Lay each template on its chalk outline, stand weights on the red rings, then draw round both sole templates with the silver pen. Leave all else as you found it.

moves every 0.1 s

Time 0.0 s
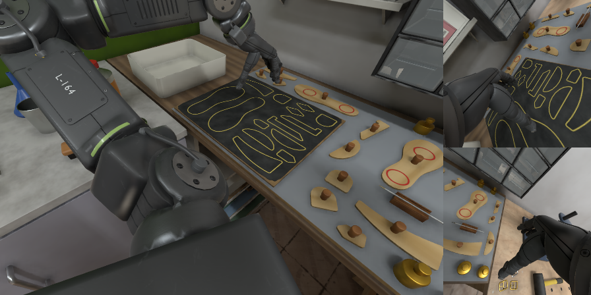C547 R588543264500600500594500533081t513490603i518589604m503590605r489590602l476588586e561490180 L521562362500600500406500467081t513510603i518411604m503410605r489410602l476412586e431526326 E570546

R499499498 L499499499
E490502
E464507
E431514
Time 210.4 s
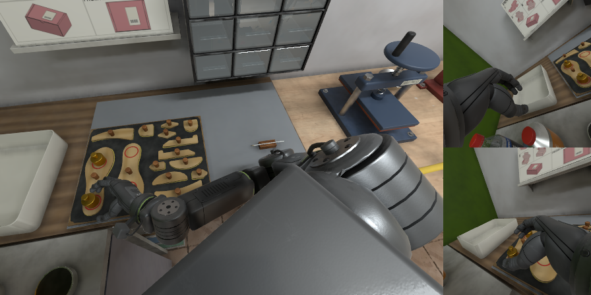C557 R427617287415549482467477592055t513505604i520573605m505573606r492534555l482533550e537617308 L377581243486594531540534415030t513482605i520439606m506439606r492466555l482467550e413520144 E460556

hold
hold
R501498500500500501500
R500492502501499505500
R498482505502496511500e503494510
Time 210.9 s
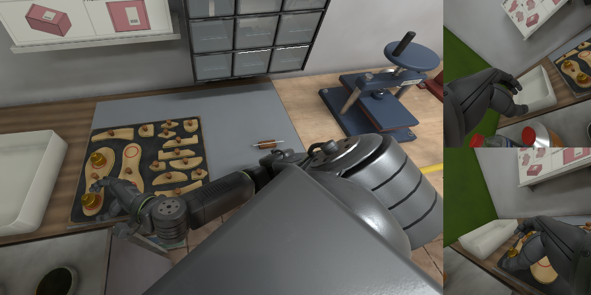C557 R427616287413547482468476591055t513505604i520573605m505573606r492534555l482533550e537617309 L377581243486594531540534415030t513482605i520439606m506439606r492466555l482467550e413520144 E460556

R497468507505493518500e505489517
R497456507508487524500e508484522
R501447502510481528500e512480525
R507445494514473528500e516476528
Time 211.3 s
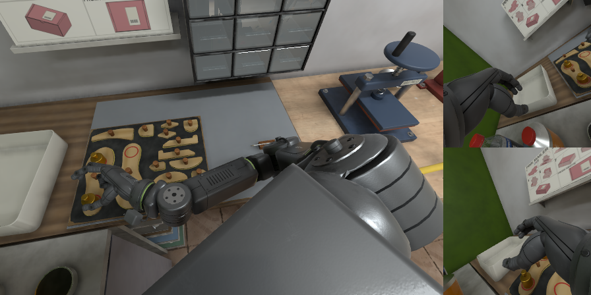C557 R425601289407524471463458583055t513505604i520573605m505573606r492534555l482533550e539612315 L377581243486594531540534415030t513482605i520439606m506439606r492466555l482467550e413520144 E460556

R516451484517465524500e519471531
R524466477522459515500e521466532
R531489477526456502500e524462531
R536516485531459486500e526461529
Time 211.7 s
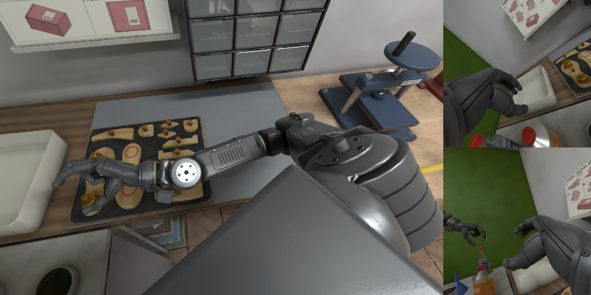C557 R433591280426523437440434546055t513506604i520573605m505573606r492534555l482533550e546602325 L377581243486594531540534415030t513482605i520439606m506439606r492466555l482467550e413520144 E460556

R540540503534467471500e528458525
R543555526536479460500e529457521
R545561554537494453500e529457517
R546556578537509451500
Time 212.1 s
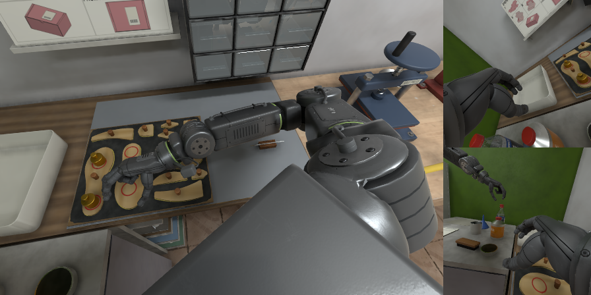C557 R448610290463573443409459507055t513506604i520573605m505573606r492534555l482533550e556588333 L377581243486594531540534415030t513482605i520439606m506439606r492466555l482467550e413520144 E460556

R547544595536521454500
R548527601533530460500
R546512598530534468500e521470503
R542500585526533477500e517475501
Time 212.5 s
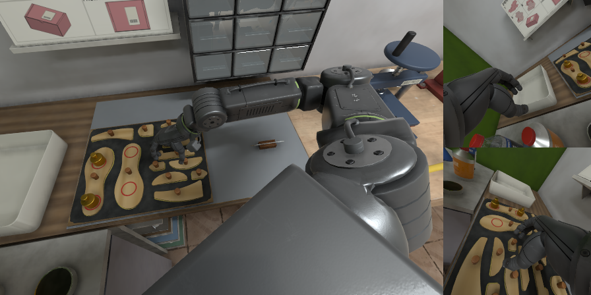C557 R464620323491598482405496530055t513506604i520573605m505573606r492534555l482533550e565576335 L377581243486594531540534415030t513482605i520439606m506439606r492466555l482467550e413520144 E460556

R535494567521528484500e513480501
R525492545515520490500
R515494524
R506497509504505498500
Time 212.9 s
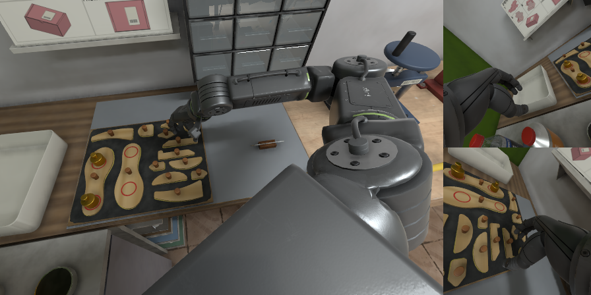C557 R472618339500600499413500550055t513506604i520573605m505573606r492534555l482533550e568571335 L377581243486594531540534415030t513482605i520439606m506439606r492466555l482467550e413520144 E460556

hold
R501500500
hold
hold
B498500498
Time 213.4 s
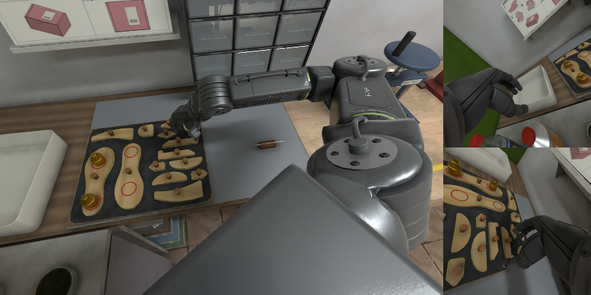C557 R473618339500600500414500551055t513506604i520573605m505573606r492534555l482533550e568570335 L377581243486594531540534415030t513482605i520439606m506439606r492466555l482467550e413520144 E460556

B489501487
B475502469
B461503451
B452504439
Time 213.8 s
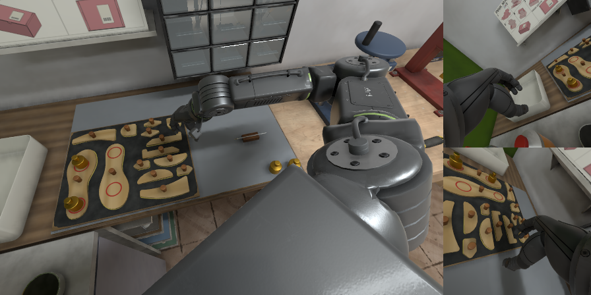C557 R474618338500600500414500551055t513506604i520573605m505573606r492534555l482533550e566570336 L378581242486594531540534415030t513482605i520439606m506439606r492466555l482467550e416519142 E460556

B449504436
B452504441
B463503454
B478502472
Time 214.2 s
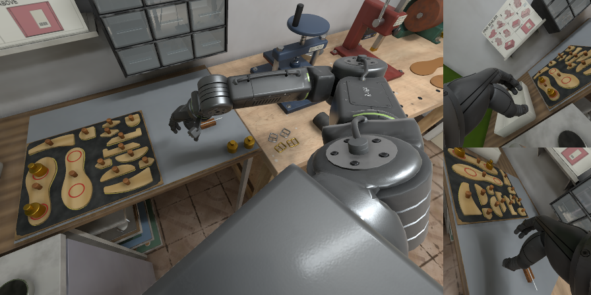C557 R472618340499600500414499550055t513506604i520573605m505573606r492534555l482533550e564571338 L377581244485594531539534415030t513482605i520439606m506439606r492466555l482467550e411520145 E460556

hold
hold
hold
hold
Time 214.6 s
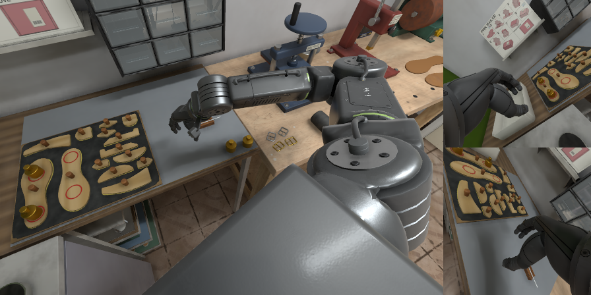C557 R473619339500600500414500551055t513506604i520573605m505573606r492534555l482533550e569570334 L378582243486594531540534415030t513482605i520439606m506439606r492466555l482467550e414520143 E460556

hold
hold
hold
hold
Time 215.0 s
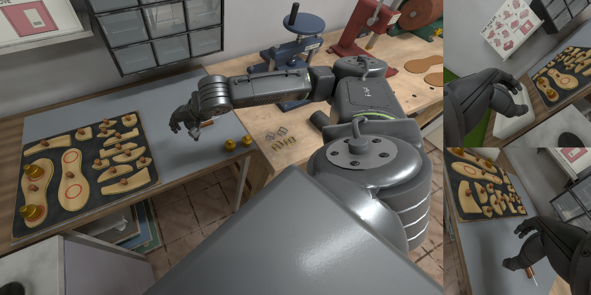C557 R472618339500600500414500551055t513506604i520573605m505573606r492534555l482533550e568571335 L377581243486594531540534415030t513482605i520439606m506439606r492466555l482467550e413520144 E460556

hold
hold
hold
hold
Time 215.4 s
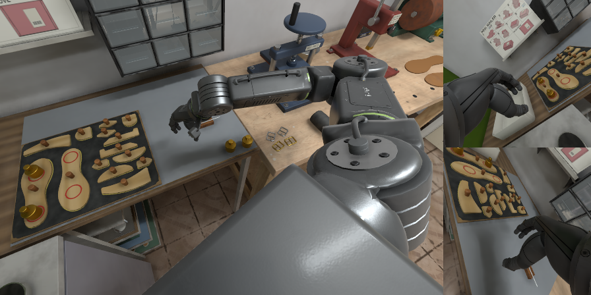C557 R473618339500600500414500551055t513506604i520573605m505573606r492534555l482533550e568570335 L377581243486594531540534415030t513482605i520439606m506439606r492466555l482467550e413520144 E460556

R517504502500489500500t500506500i500494500m501495499
R533509505500476500500
R549513509500463499500i500494500m500495500
R555513510500455500500t500505500i500495500m500495500
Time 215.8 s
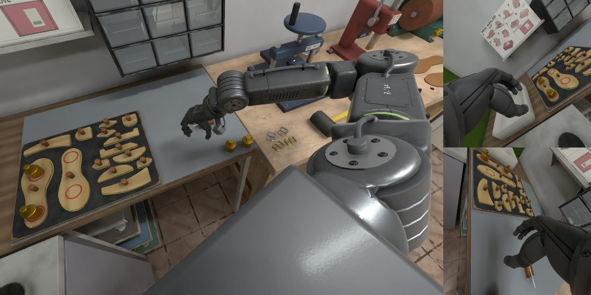C557 R483622341502600500403501524044t513511604i520567605m505567605r492534555l482533550e577565331 L377581243486594531540534415030t513482605i520439606m506439606r492466555l482467550e413520144 E460556

R558514512500450501500
R557516512500449501500t500504500i499498500m500498500
R549521511499456502500t500502500m500499500
R540526508499467502500t500505500i500497500m500497500
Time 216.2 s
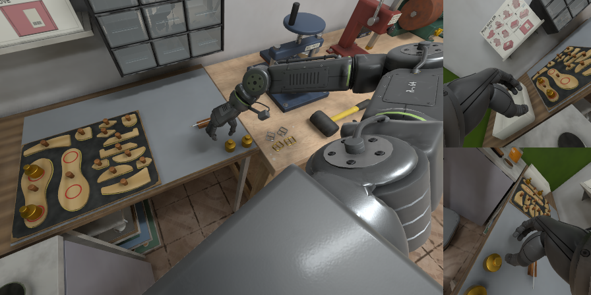C557 R501628345500600501405501470037t513515604i520564605m505564605r492534555l482533550e585559326 L377581243486594531540534415030t513482605i520439606m506439606r492466555l482467550e413520144 E460556

R527522504499480501500t499500500i500499500m500499500
Rt500499500
R506504500i500501500
Rt500499500
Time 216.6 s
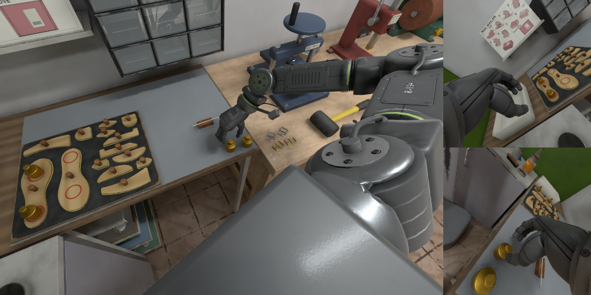C557 R506632346500600500409500458036t513515604i520563605m505563605r492534555l482533550e586559325 L377581243486594531540534415030t513482605i520439606m506439606r492466555l482467550e413520144 E460556

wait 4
R500499499
hold
hold
R500507500t500505500i500496500m500496500
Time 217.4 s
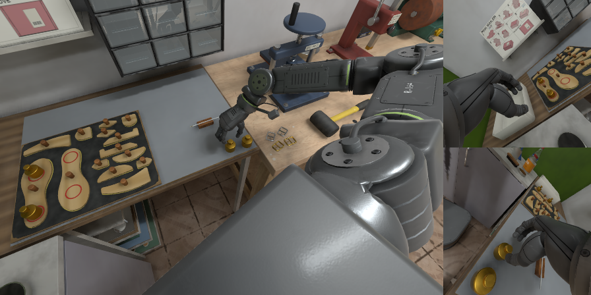C557 R506632346500600500409500458036t513515604i520563605m505563605r492534555l482533550e586560326 L377581243486594531540534415030t513482605i520439606m506439606r492466555l482467550e413520144 E460556

R500514500m500495500
R500517500t500505500i500496500
R501513500t500504500i500496500m500495500
R501507500t500504500i500496500m500495500
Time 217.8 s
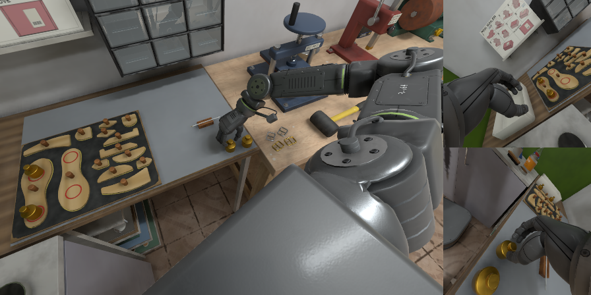C557 R506637346500600500409500458025t513520604i520559605m505558605r492534555l482533550e584562326 L377581243486594531540534415030t513482605i520439606m506439606r492466555l482467550e413520144 E460556

R501503499t500504500i500496500m500495500
Rt500504500i500496500m500495500
Rt500504500i500496500m500495500
Rt500504500i500496500m500495500
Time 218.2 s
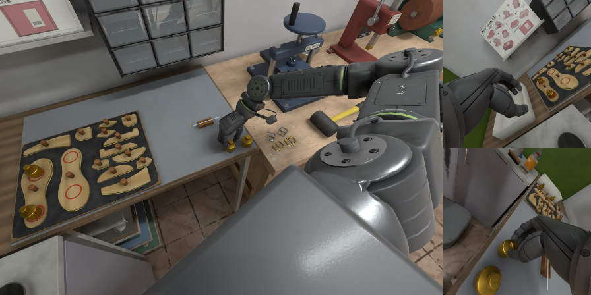C557 R506638346500600500409500458015t513525605i520553605m505551605r492534555l482533550e584562326 L377581243486594531540534415030t513482605i520439606m506439606r492466555l482467550e413520144 E460556

Rt500505500i500495500m500495500
Rt499500500i500495500m500500499
Ri500495500m500501499
Rt500504499i500499500m500498499
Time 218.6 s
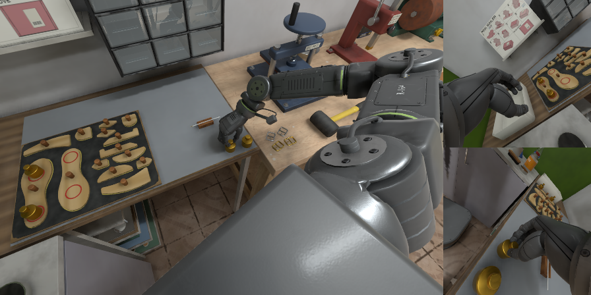C557 R506638346500600500409500458012t513525605i520549606m505551605r492534555l482533550e584562326 L377581243486594531540534415030t513482605i520439606m506439606r492466555l482467550e413520144 E460556

Rt501510498i499498499m500494499r500500499
Rt501514496i499496498m499493498r500500497l501500498
hold
Rt501513496i499495498m499494497
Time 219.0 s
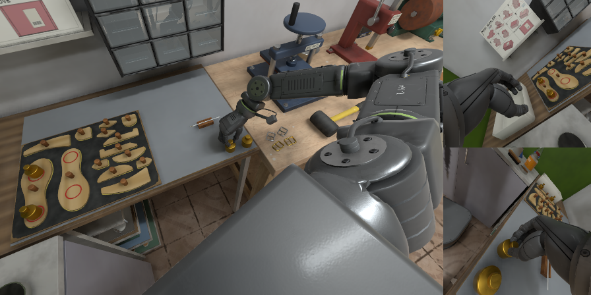C557 R506638346500600500409500458009t513528605i520549605m505549605r492534553l483533548e584562326 L377581243486594531540534415030t513482605i520439606m506439606r492466555l482467550e413520144 E460556

Ri499494498m500493497r500500498l500500498
R497491498r500500498
R492477496t501513496r500500498l500500498
R477467491500501500500t501514496r500500498l500500498
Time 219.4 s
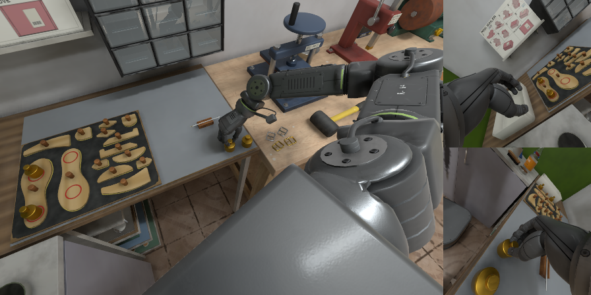C557 R505636346500600500409500458009t513528605i520549605m505549605r492534551l482533546e584561326 L377581243486594531540534415030t513482605i520439606m506439606r492466555l482467550e413520143 E460556

R456464483500503500500r500500498
R436472476500504500500t501515495i498493497m500492496r500500498l500501498
R425483472500506500500i498492497m500491496r500501498e457523524
R420492471500507501500e445525526
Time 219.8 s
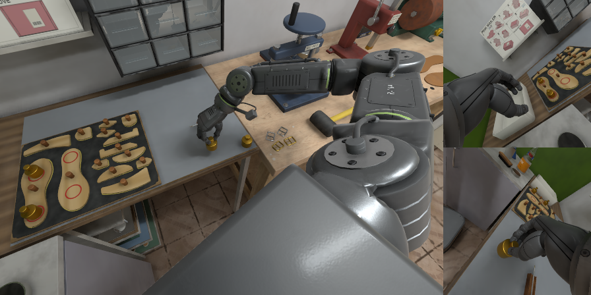C557 R487627340501600500407501462008t513528605i520549605m505549605r492534548l482534544e576566331 L377581243486594531540534415030t513482605i520439606m506439606r492466555l482467550e413520144 E460556

R419497470500507501500l500501499
R419498470500508501500
R420498470501508501500r499501499
R420498469501508501500
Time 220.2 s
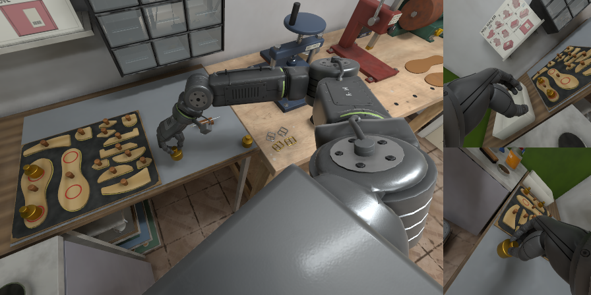C557 R460626330501600500405501470008t513528605i520549605m506549606r492535548l482535543e555574338 L378581243486594531540534415030t513482605i520439606m506439606r492466555l482467550e414520143 E460556

R419498469501508501500
R419499469500508501500
R419499470500509501500
R420499470500508501500e419508484
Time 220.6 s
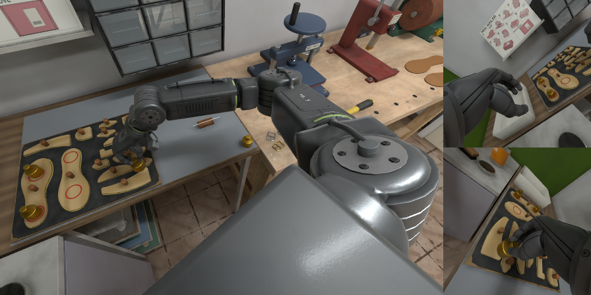C557 R433626320501600500402501479008t513528605i520549605m506549606r491536547l482535543e528581338 L378581243486594531540534415030t513482605i520439606m506439606r492466555l482467550e414520143 E460556

R420499470501508501500e419503477
R420499470501507501500e420500470
R421501470501507501500e421499461
R428508473500506501500e430499457
